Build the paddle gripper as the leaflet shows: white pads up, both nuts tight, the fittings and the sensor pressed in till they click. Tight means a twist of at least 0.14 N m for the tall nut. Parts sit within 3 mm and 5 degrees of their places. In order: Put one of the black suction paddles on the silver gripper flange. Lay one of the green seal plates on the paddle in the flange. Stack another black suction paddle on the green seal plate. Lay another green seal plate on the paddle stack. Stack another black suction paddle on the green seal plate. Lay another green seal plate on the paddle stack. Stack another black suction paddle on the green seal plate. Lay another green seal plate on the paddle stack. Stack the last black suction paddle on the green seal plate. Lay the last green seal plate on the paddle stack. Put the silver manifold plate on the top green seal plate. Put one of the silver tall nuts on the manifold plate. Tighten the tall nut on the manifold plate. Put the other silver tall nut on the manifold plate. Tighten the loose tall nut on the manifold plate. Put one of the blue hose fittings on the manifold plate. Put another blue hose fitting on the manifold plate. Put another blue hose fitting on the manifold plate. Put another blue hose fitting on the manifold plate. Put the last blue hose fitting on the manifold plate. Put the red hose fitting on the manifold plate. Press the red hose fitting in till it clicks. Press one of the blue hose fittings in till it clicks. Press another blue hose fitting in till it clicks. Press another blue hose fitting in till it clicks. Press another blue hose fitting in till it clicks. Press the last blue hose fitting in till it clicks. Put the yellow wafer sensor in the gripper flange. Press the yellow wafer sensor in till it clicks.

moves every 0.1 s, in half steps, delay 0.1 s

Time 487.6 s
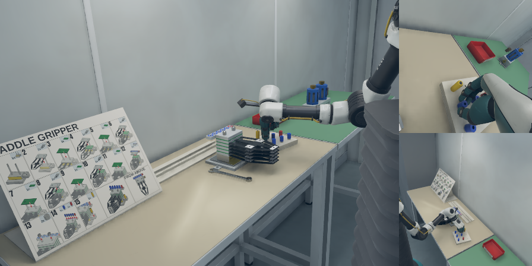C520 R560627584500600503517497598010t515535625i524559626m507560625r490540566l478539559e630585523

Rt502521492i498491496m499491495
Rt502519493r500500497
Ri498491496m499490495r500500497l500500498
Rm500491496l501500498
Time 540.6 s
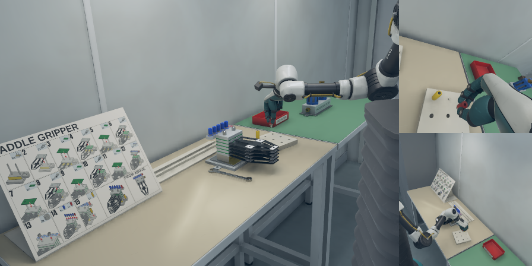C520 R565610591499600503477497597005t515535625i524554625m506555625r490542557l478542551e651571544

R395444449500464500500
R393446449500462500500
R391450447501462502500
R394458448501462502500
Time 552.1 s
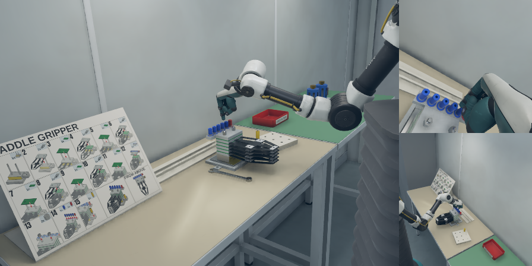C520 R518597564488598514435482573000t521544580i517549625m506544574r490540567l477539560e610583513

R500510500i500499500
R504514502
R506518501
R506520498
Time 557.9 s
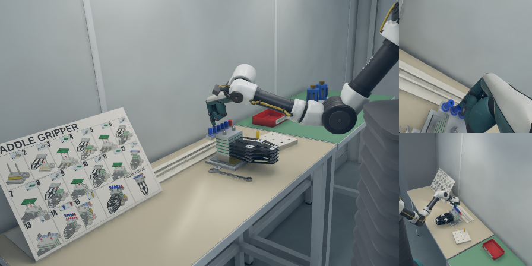C520 R508598553488598514435482574000t521544580i517548624m506544574r490540567l477539560e601582502

R492502483
R500508497
R503514500
R504518499
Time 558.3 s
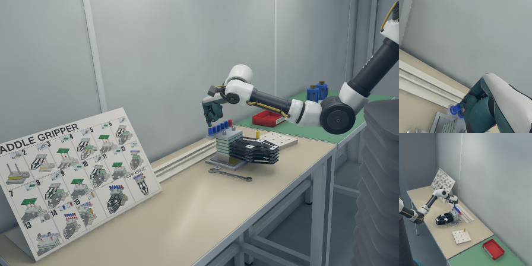C520 R506598549489598514435482573000t521544580i517548624m506544574r490540567l477539560e599581499

R505520496
R506528495
R508538497
R509544498
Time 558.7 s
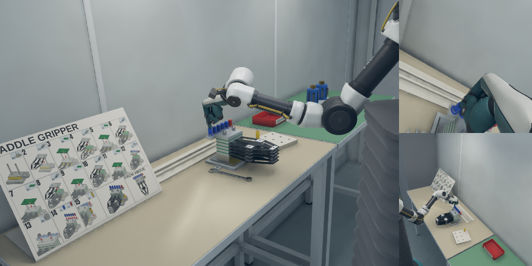C520 R505600549487598514435480573000t521544580i517549625m506544574r490540567l477539560e599581498

R510550500
R509550498
hold
hold
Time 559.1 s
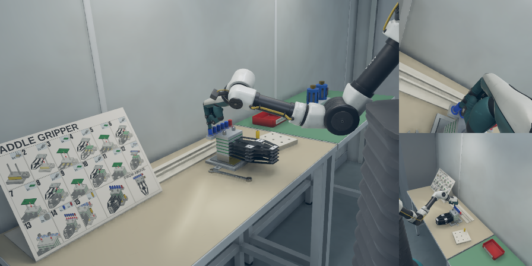C520 R506600549484598515435478573000t521544580i517548625m506544574r490540567l477539560e600582499

R506528498
R503508498
R500494497i500499500
R499480498
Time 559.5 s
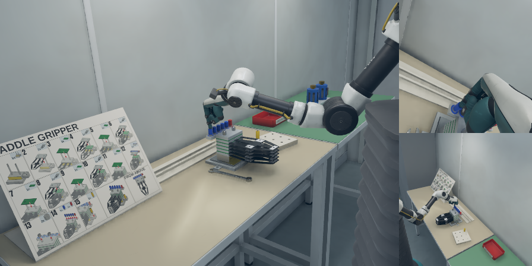C520 R506600549487598514435481573000t521544580i517548625m506544574r490540567l477539560e600582499

R500466497
R502458496
R502470493
hold
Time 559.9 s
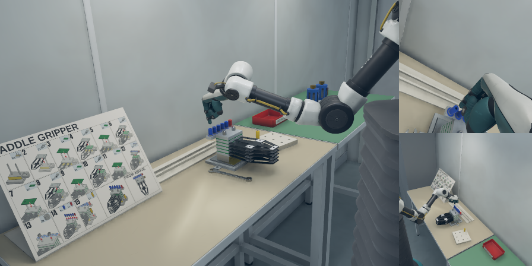C520 R506595550488598514435482574000t521544580i517547624m506544574r490540567l477539560e598580499

hold
hold
hold
hold
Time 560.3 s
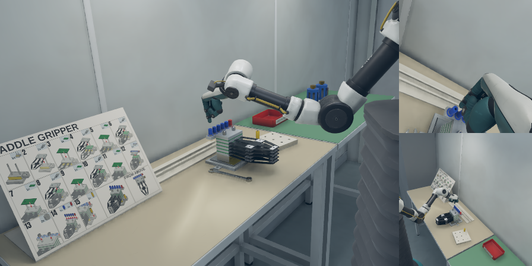C520 R505594549489598514435482573000t521544580i517547624m506544574r490540567l477539560e597580499

Ri500502501
Rt500500507i499510503m500500504
Rt498493528i499525505m499504522
Rt496469542i502542503m499527543l501500500
Rt495446533i506545498m500552544
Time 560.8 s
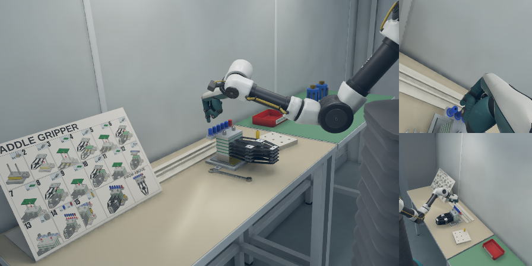C520 R506594549488598514435482573000t521544590i516558627m505543582r490540567l477539560e597580499

Rt497456516i504529496m501555526
Rt498472501i503518496m501537508
Rt499489498i503508498m501517500
hold
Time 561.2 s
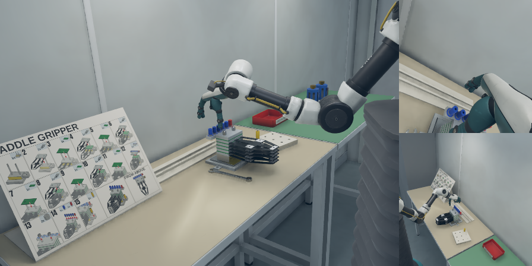C520 R506594549489598514435482573093t516493624i521601625m506600626r490540567l478539560e597580499

hold
R509496505498502501500t500510501i500495501m500495499
R519496515497504502500t500517502i500488501m500488500
R535498529495506506500t500516501i500488500m500488500
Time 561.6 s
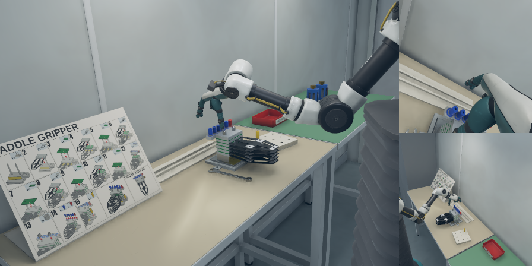C520 R506594550488598513435482574096t515490623i524604625m506605625r490540567l478539560e598580499

R546500537493508508500t500512500m500487500
R558500549492510509500t500511500i500492499m500488500
R564500554490512510500t500514500i500488500m500488500
R567502557490512510500t500513500i500487500m500488500
